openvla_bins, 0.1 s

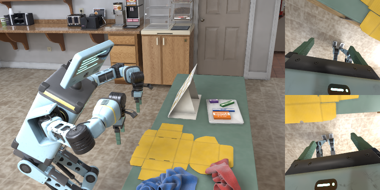R -113 211 1494, 5 91 40, -10 40 -91, 110. L -22 77 1916, 5 91 40, -10 40 -91, 110. Base. Camera 952, -5 -91 -40

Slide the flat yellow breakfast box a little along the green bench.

128 128 128 128 128 128 255 128 128 128 128 128 128 255 128 137 124
